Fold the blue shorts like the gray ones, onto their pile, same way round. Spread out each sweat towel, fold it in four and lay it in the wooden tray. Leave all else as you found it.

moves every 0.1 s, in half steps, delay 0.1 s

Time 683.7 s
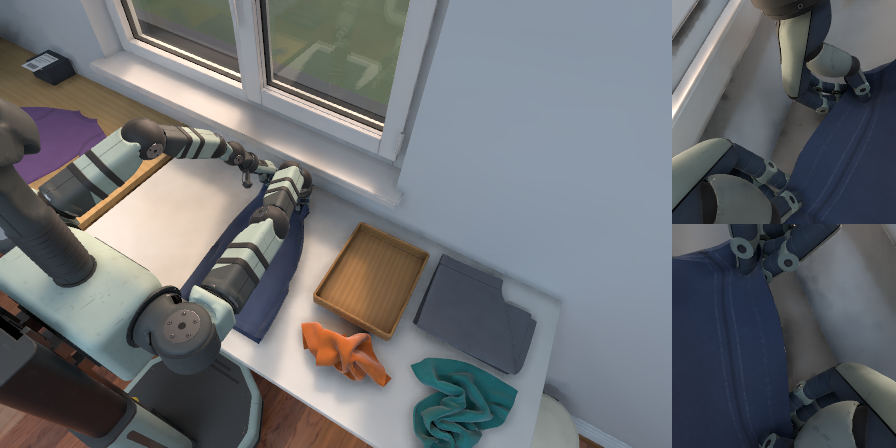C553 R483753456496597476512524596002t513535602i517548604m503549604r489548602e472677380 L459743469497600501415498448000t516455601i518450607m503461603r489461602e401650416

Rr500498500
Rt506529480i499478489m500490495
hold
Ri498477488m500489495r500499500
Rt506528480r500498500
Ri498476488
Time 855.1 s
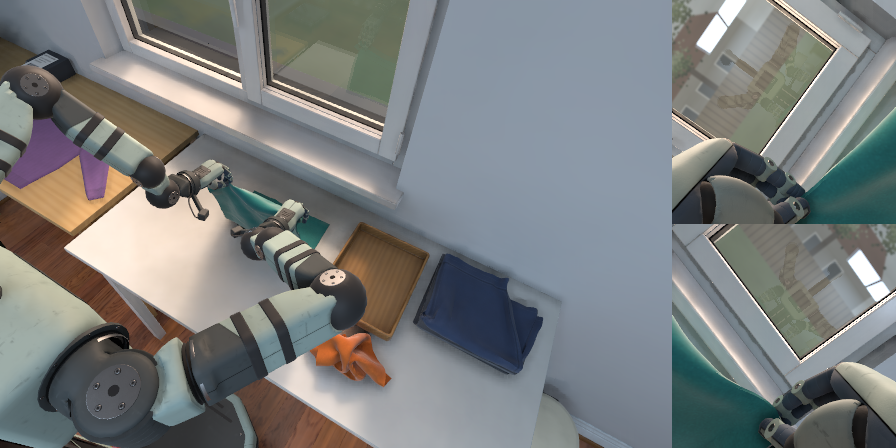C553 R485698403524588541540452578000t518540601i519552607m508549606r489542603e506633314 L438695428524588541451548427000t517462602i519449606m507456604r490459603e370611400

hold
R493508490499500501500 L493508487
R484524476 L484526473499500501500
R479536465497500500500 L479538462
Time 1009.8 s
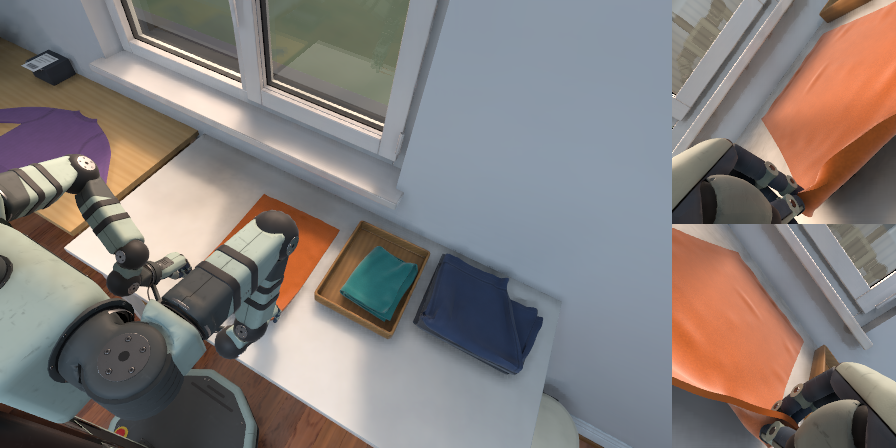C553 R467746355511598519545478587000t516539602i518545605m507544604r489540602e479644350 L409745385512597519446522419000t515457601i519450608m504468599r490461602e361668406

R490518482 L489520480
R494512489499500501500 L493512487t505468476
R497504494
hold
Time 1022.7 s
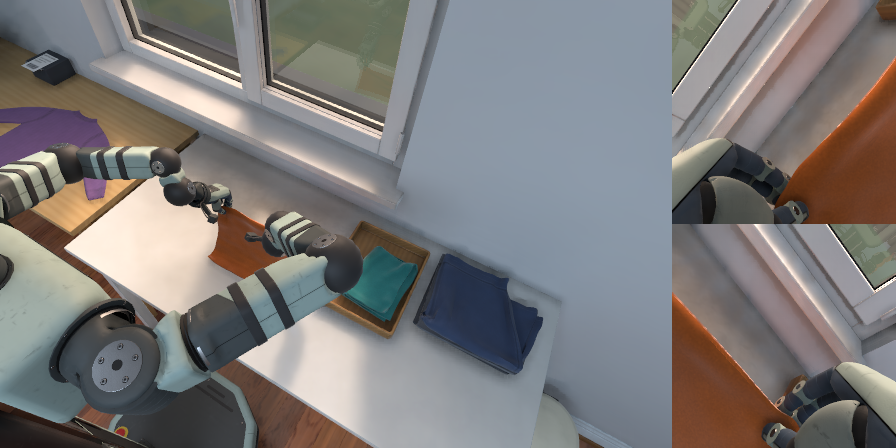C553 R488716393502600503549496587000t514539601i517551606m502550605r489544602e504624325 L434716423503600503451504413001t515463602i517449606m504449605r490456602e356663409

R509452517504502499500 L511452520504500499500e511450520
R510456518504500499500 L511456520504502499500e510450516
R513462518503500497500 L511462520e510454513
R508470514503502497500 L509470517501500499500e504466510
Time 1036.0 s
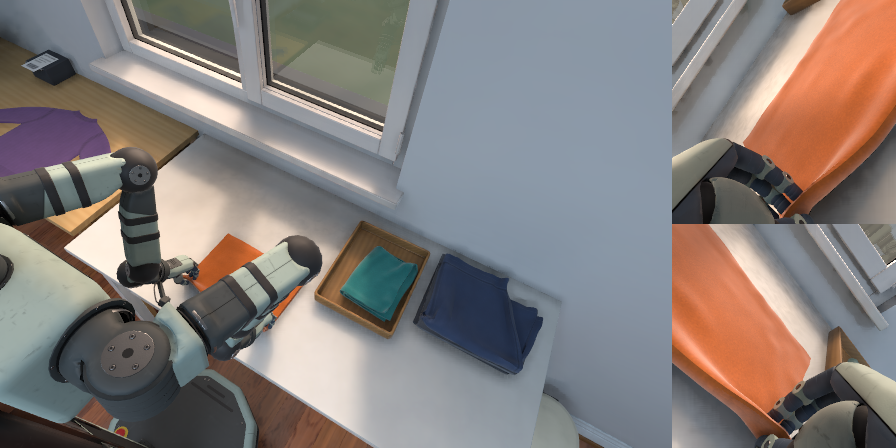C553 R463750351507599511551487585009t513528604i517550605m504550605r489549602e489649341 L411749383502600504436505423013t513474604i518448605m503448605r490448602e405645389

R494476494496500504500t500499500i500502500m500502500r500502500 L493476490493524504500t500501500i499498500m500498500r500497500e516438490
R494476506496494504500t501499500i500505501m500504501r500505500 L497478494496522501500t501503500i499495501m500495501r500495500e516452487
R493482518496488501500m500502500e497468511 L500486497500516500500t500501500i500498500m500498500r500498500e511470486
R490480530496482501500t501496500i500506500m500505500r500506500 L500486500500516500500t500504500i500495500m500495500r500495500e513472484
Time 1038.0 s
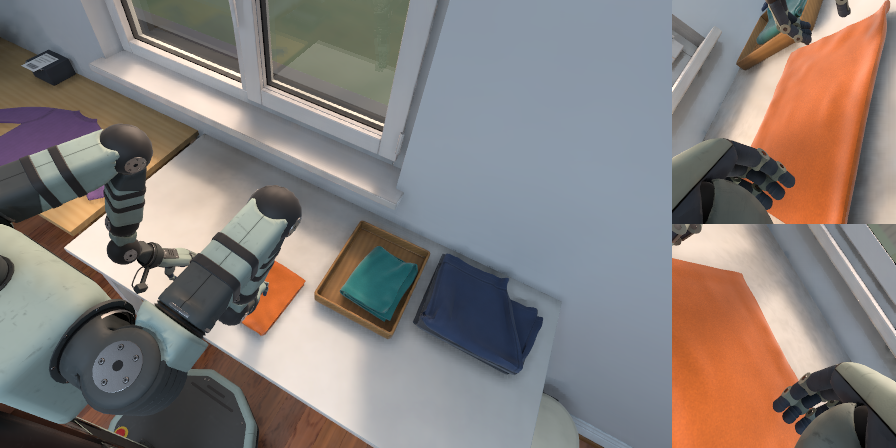C553 R457738365502600502521497598042t512512605i517566605m504567605r489567602e480627350 L410740383499600500410500456042t512488604i518433605m503433605r490433602e408628386

R482488552494468503500 L503492500499528499500t500501500i500499500e473502533
R480494554496468501500i500501500 L501494501500528497500r500499500e465506541
R477498554499468499500i500501500m500501500 L500496503499526496500i500499500m500499500e462506541
R476498555499470499500 L499498504499524496500e463504537
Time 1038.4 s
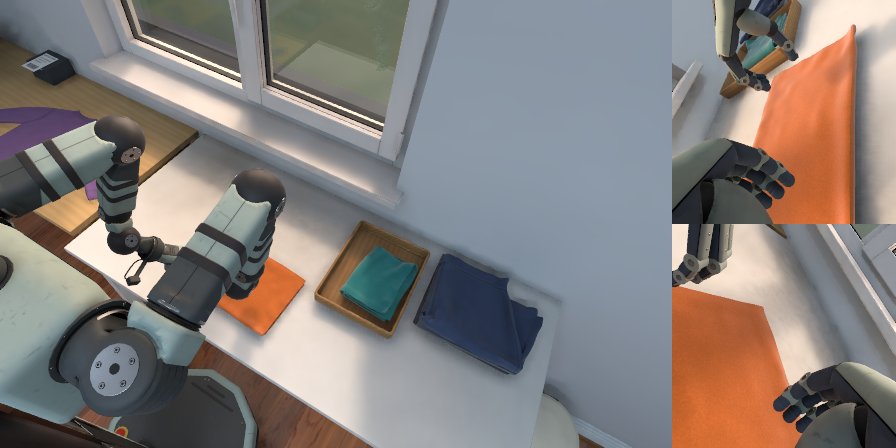C553 R453736377501600499498501600044t512511605i517567605m504567605r489568602e473620353 L411739383501600500403501475044t512489605i518433605m503432605r490432602e403629392

R476498558499470499500i500501500r500501500 L500498503500524497500t500501500i500499500r500499500e463498534
R476498558499468499500 L500498503499524499500
R475500557499468499500t501499500i500501500m500501500 L500498503497524497500m500499500
R476500555499468499500 L500498503499524496500
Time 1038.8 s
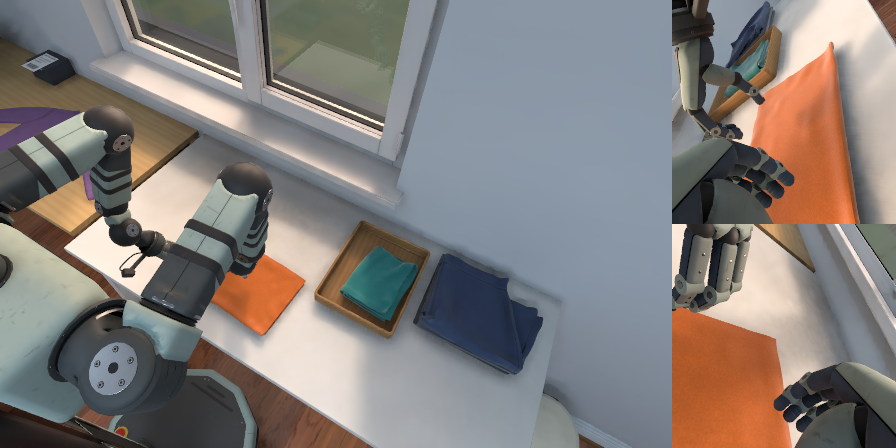C553 R448736390502600498474502597045t512511605i517568605m504568605r489569602e468619355 L411738384503600499400503493045t512490605i518432605m503432605r490431602e396629399

R476500555499468499500i500501500 L501500501500522497500i500499500r500499500
R475498554499470499500t500499500e499522504 L501500504500522497500
R473498552499470499500r500501500e501528504 L501498501499524499500t500501500
R477500548499470499500 L501498501499524499500
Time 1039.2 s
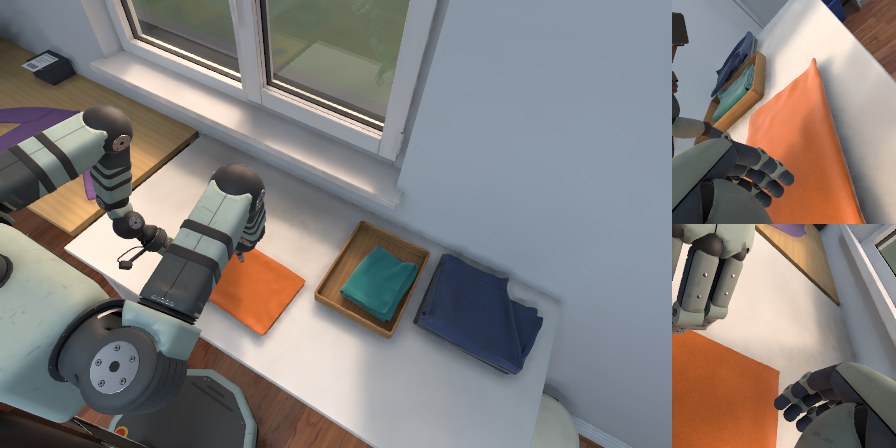C553 R442736402504600497453504588047t513510605i517569605m504569605r489569602e464622357 L411739386505600498401505510046t512490605i518431605m503431605r490431602e395629400

R475500545499468499500 L501498501500524497500
R473504541497468497500e484534507 L501502501499524496500
R475508540499470496500e492544506 L499506501499524496500
R476514535499470496500e490552504 L499510501500524494500e496510504
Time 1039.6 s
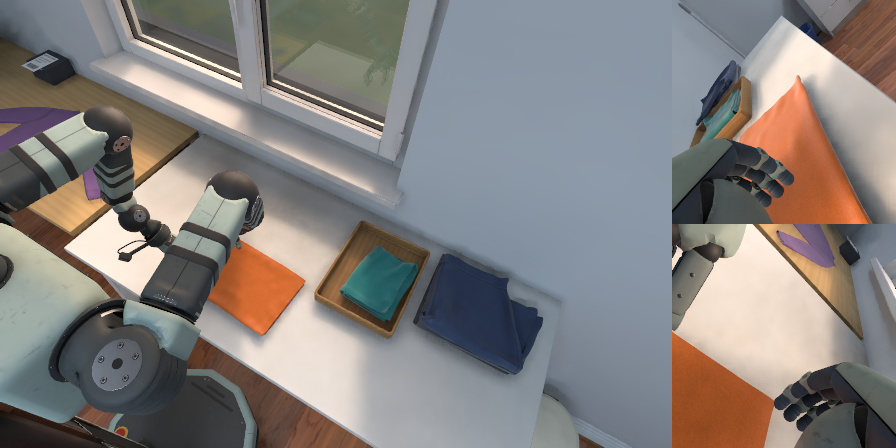C553 R437737412507600497433507574047t513510605i517569605m504569605r489570602e461628358 L412739386507600496404508528047t512491605i518431605m503431605r490430602e394630400

R476520533500470494500e484558504 L501512499500524494500e497518506
R479520530500472494500 L501514501500524497500
R482518524499476496500 L500514500500520497500
R484516516499482496500 L500512500500516497500
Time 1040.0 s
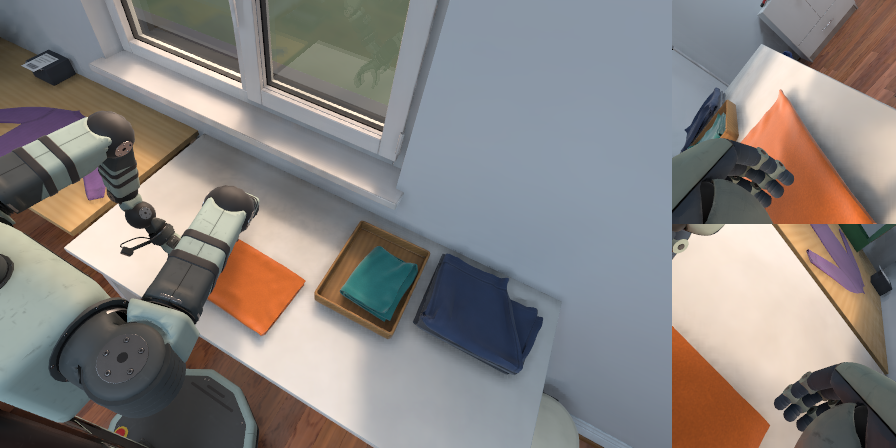C553 R432741419511599498419510558047t513510605i517569605m504569605r489570602e458639359 L412742387509599495411510545047t512491605i518431605m503431605r490430602e394634401

R487510510500486497500 L500508497500510497500
R493504504501492499500 L500504497501506499500
R499500499
hold
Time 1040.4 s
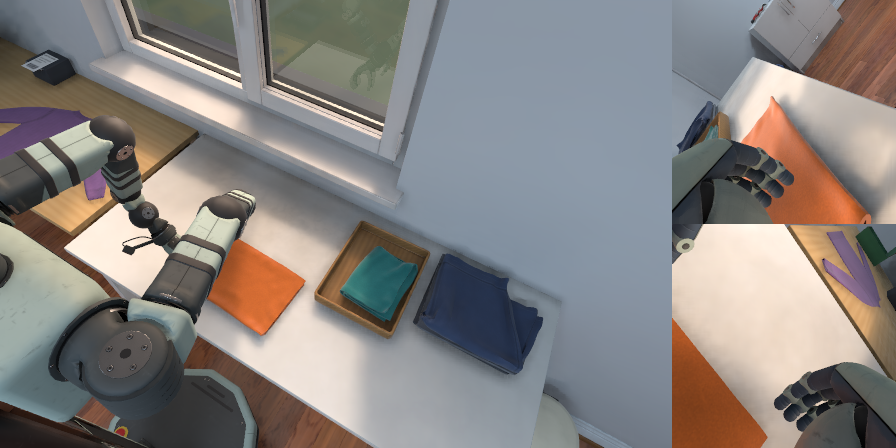C553 R430744422513599498415512551047t513510605i517569605m504569605r489570602e454646359 L412743387510599494415512551047t512491605i518431605m503431605r490430602e393637401

hold
hold
hold
R501496496
R503496494 L503496497
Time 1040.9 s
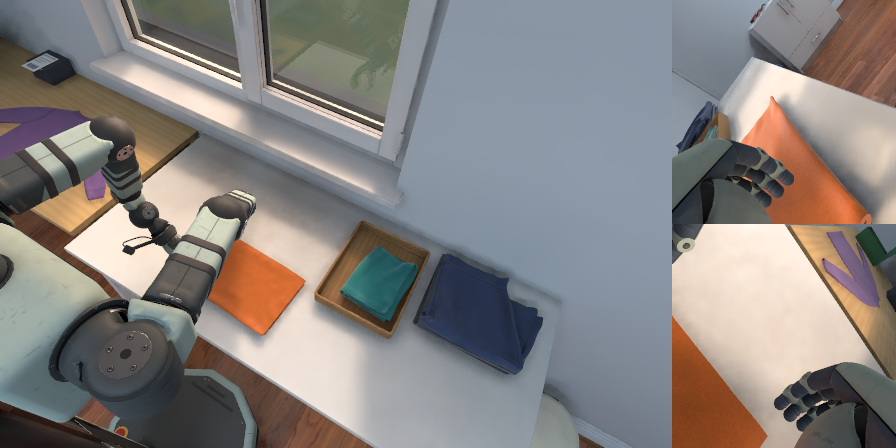C553 R430744422513599499415512551047t513510605i517569605m504569605r489570602e454646359 L412743387510599494415512551047t512491605i518431605m503431605r490430602e393637401

hold
hold
L500500497
hold
R497506494 L499506496
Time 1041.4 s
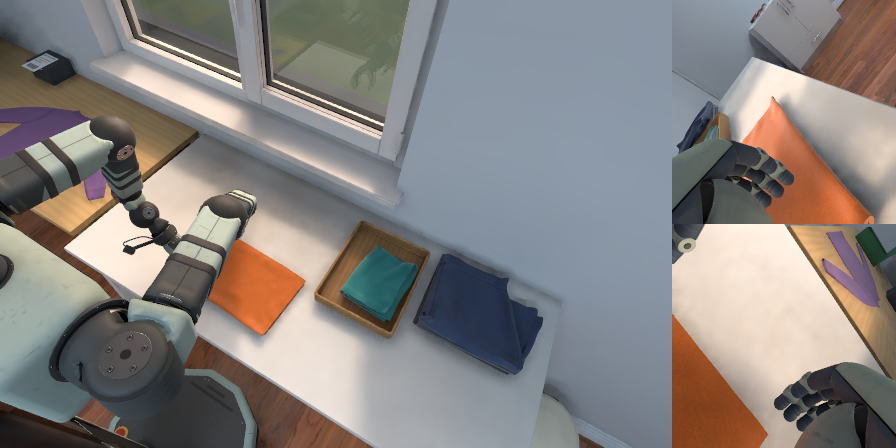C553 R431743422513599499415512551047t513510605i517569605m504569605r489570602e454645359 L413743387510599494415512551047t512491605i518431605m503431605r490430602e393636401

R496518490499500501500 L499518493
R496528487 L499528493
R499532490499500501500 L497532494
R497532494 L499532496
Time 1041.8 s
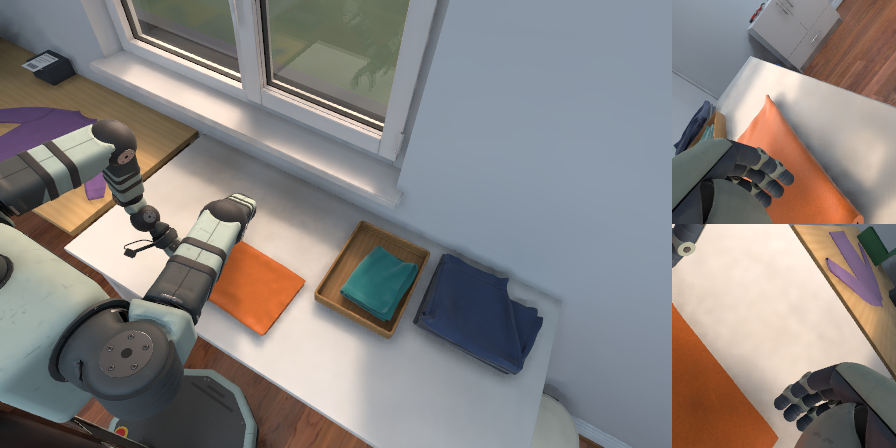C553 R430747420512599498415512551047t513510605i517569605m504569605r489570602e454649359 L412747386510599494415512551047t512491605i518431605m503431605r490430602e393640401

R499532496 L500532497
R499522496 L500524497
R500510494 L500512497
R503508494499500499500i500502500 Lt501500500
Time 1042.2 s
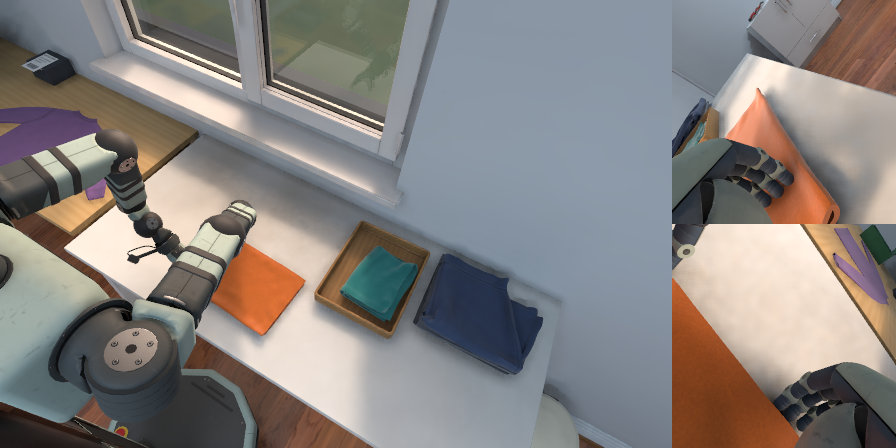C553 R430753421512599498414511551047t513509605i518568605m504569605r489570602e452657357 L412753386510599494414512550047t512491604i518431605m503431605r490430602e392645401

R503508494
Ri501502501
Rt500502500i501499501m500498500r500498500 Lt501497500i500502500m500502500r500502500
R503508494497502497500t500504500i500498501m500499500r500495500 L499508499497500497500t501492500i500504500r500505500
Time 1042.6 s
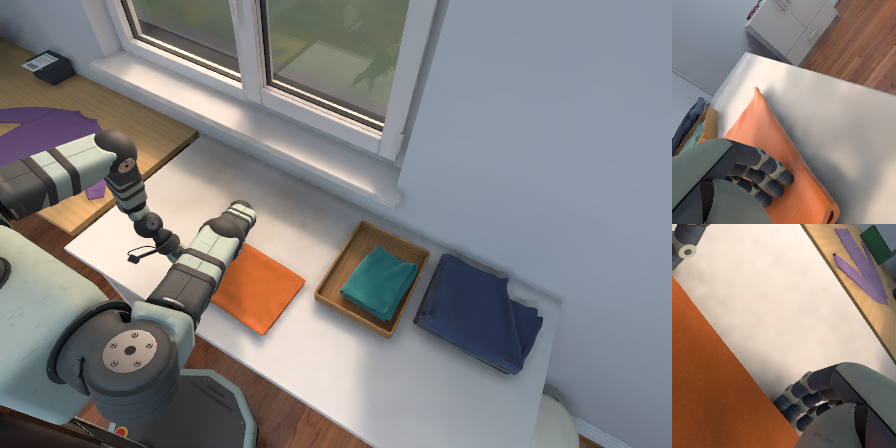C553 R430753420511599498414511551047t513509605i517568605m504569605r489570602e452658356 L412753386510599495414511551047t512491604i518431605m503431605r490430602e392645401

R501508496496500496500t501514498i500493499m500496499r500493500 Lt502478497i500512499m500506499r500506500
R501508496496500493500t502528493i500484497m500492498r500494500 L499508499496500496500t504463490i499521496m501510498
R503508494496500493500t504541484i500475493m500487497r500495500 L500508497497500494500t505454482i499525493m501514497r500504500
R506506492496500493500t504538482i499474492m500486497r500495500 L497504497497500494500t504466483i499523492m501514497r500506500
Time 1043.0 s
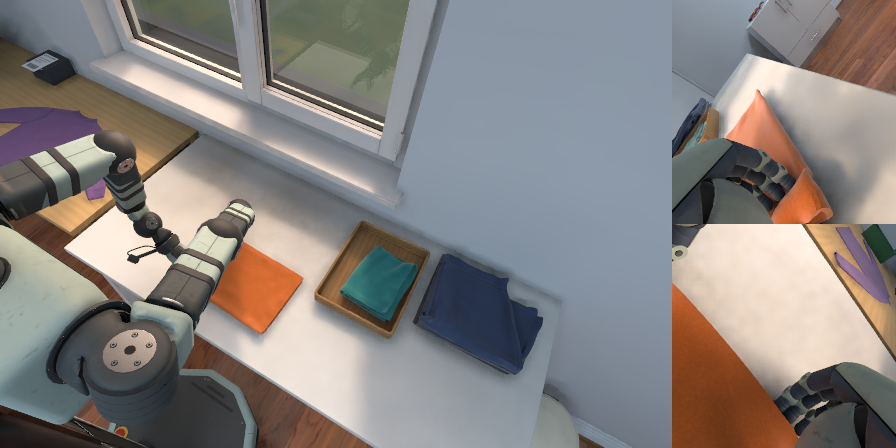C553 R429753421513599497415513550032t513520603i517564605m504565604r489564602e451658356 L412753386511599493415513550024t513475602i518440605m503436604r490436602e391646401

R500502494496500493500t503527486i499480493m500487497r500493500 L497504497497500494500t502480489i500520493m500513497r500508500
R500502497496500493500t503522488i499480493m500490498r500492500 L497504497497500494500t501487493i500519494m500509498r500509500
R500502497496502493500t504522488i500479493m500490498r500493500 L496504499496500496500t501485492i501520493m500510498r500507500
R501502496496502493500t504523487i500479493m501490498r500494500 L496504499496500496500t501485492r500506500
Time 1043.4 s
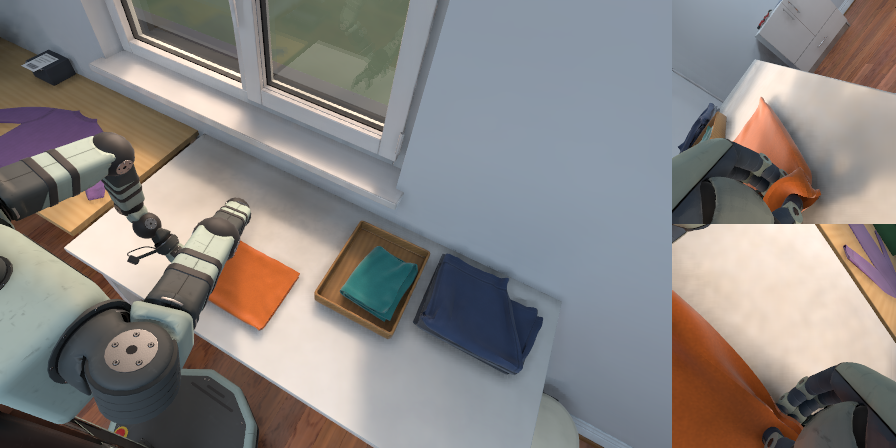C553 R430753420517598494415518550005t513536599i517554603m503555603r489556602e449659357 L413753386516598491415518550001t516459598i516445604m504445603r490443602e388649403

R501504496496500493500t503521489i499481493r500495500 L496504499496500496500t501487494i500519494m500509498r500505500
Rt502517493i496484495m500492498r500496500 L496504496t499491496i499516495m500508498
Rt500511496i494490497m500493498r500496500 Lt498495499i499513497m500506499r500504500
Ri496489497 Lt499493497i499514495m500507498r500504499
